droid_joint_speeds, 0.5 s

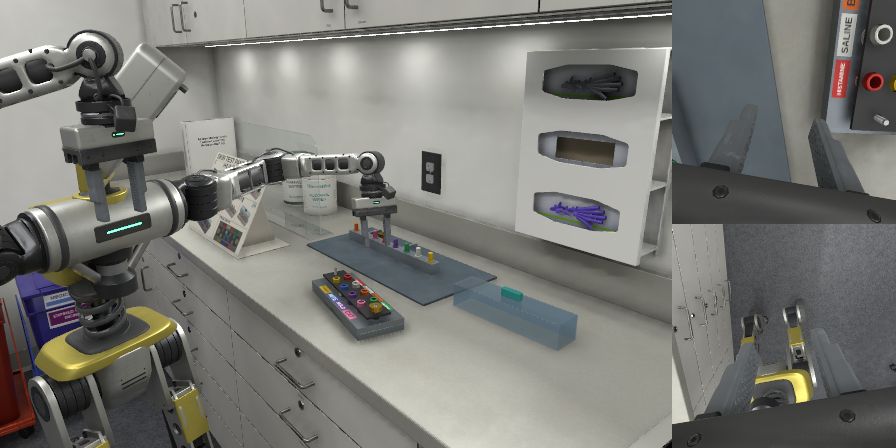R joints 151 27 -114 84 141 -105 52, 369 -135 406, 0 0 -100, 0 -100 0, 47. L joints 84 104 -80 88 101 -88 -54, 300 589 121, 16 -12 -98, -62 -79 0, 46. Torso joints 449. Base. Camera 1080 -510 610, -61 73 -31, 77 63 -4

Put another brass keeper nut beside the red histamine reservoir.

[0.00, 0.00, 0.00, 0.00, 0.00, 0.00, 0.00, 0.58, -0.02, 0.18, -0.04, -0.20, 0.05, 0.16, 0.32, 0.58, 0.000, 0.000, 0.000, 0.000]
